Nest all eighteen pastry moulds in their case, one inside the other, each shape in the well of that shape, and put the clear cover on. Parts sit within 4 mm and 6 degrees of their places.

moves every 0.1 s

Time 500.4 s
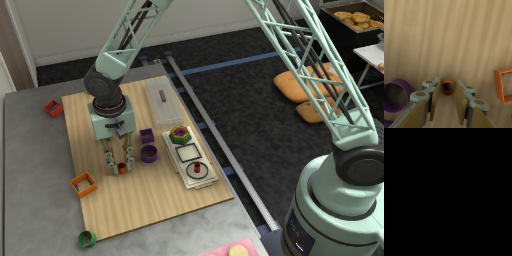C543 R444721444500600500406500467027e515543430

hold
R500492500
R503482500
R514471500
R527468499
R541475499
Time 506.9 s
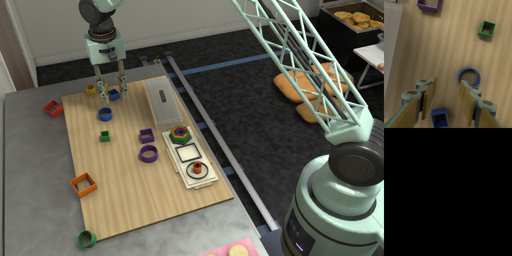C543 R428708521502600498406501466046e512560471

R458502541
R458502541
R458503540
R460504539
R465505534
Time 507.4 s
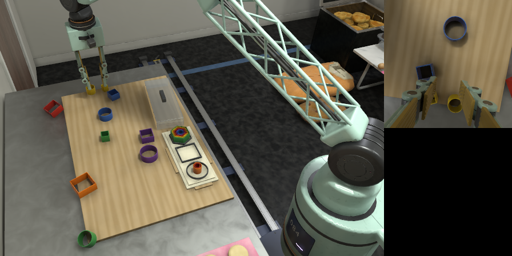C543 R408709542502600498406501466046e499582484

R473505526
R482507516
R490507509
R496504504
hold
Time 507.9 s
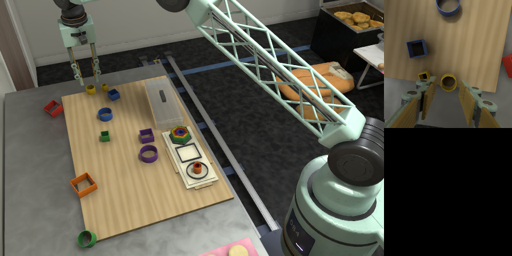C543 R400711551501600499406501466046e493593489

hold
R499506500
R499513499
R499520499
R499522499
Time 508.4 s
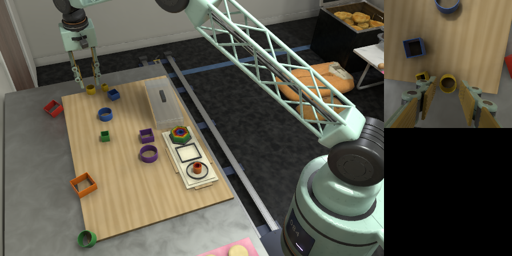C543 R399716551500600500406500466046e493594489

R499518500
R500511500
R500503500
R500501500
hold
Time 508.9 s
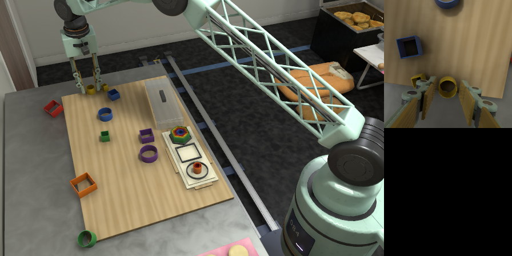C543 R399721551500600500406500467046e492596489

R500500500500500501482
hold
hold
hold
hold
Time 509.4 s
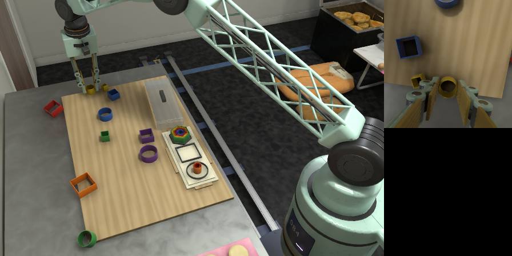C543 R399721551499600500406499467036e492595489

hold
hold
R500500500500500500490
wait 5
R500491500
R501481499
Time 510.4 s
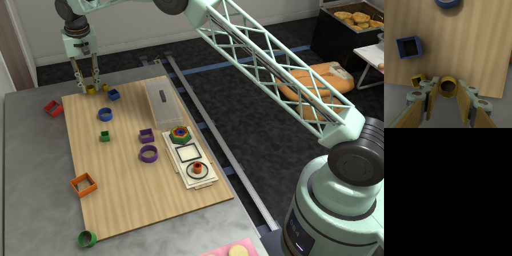C543 R399720551499600500406499467035e493595489

R508469492
R517466484500500499500
R528473473
R535486466
R539497462
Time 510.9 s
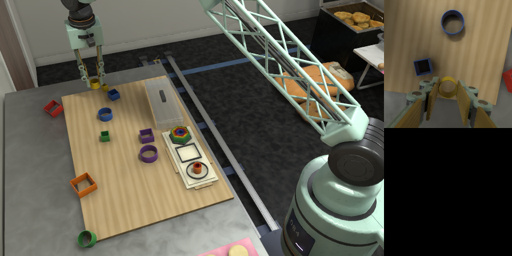C543 R409707540498600501406499467035e502575481

R540498462
R540499461
R540499461
R539500462
R539500462
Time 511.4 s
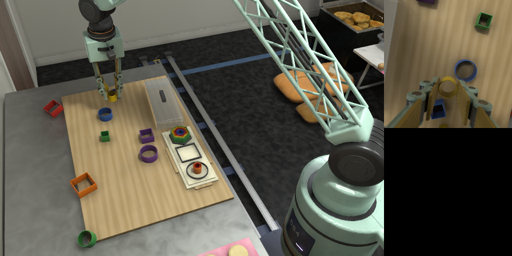C543 R429707519498600502406499467035e515555468

R540500462
R540499462
R539499462
R539500461
R539500461
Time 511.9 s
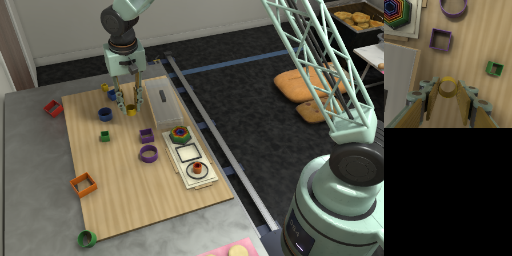C543 R449707498498600501406499467035e527542456

R540500462
R539500462
R539500462
R539500462
R539500462
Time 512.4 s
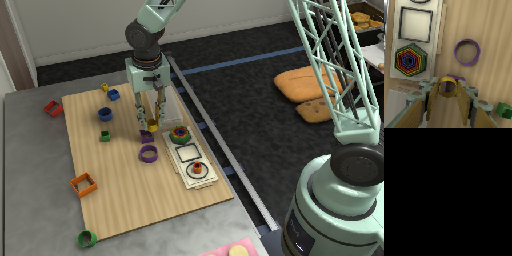C543 R469707478498600502406499467035e539531444

R540500462
R540500462
R539500462
R538500462
R539500462
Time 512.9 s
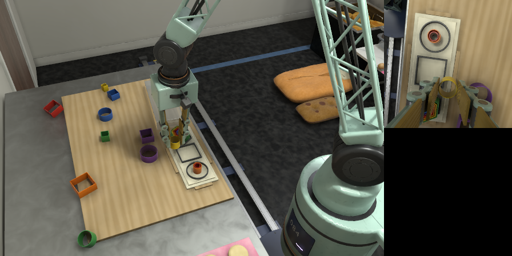C543 R490707457499600502406499467035e551523433

R538501463
R532502468
R526503474
R518504483
R510505490
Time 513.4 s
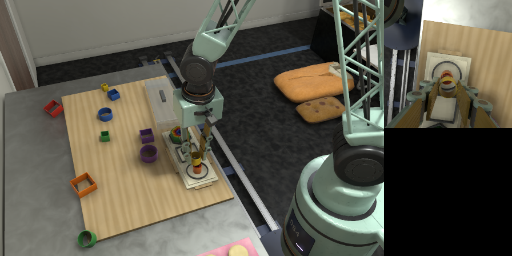C543 R505708441499600502406500466035e559519425

hold
R500501499
hold
hold
R500503500
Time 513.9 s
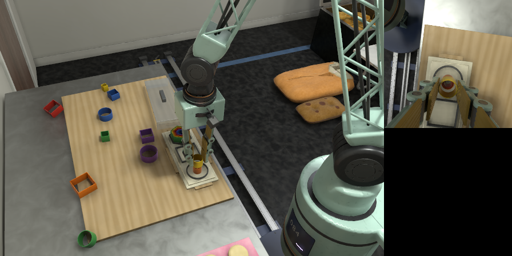C543 R506709440500600500406500467035e559520425

R500507500
R499511500
R500514500
R500515500
R500514500
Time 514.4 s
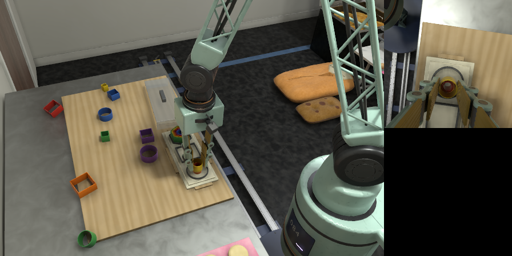C543 R505715440500600500406500467035e552522427

R501510500
R500507500
R500503500
hold
hold
R500500500
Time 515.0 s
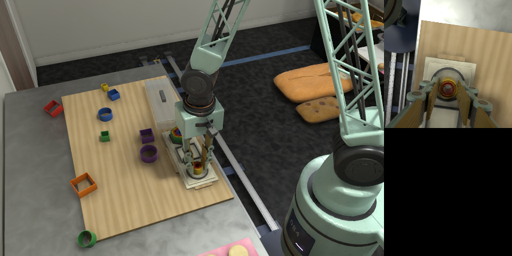C543 R506717440500600500406500467035e549524428

hold
hold
hold
R500500500500500500510
hold
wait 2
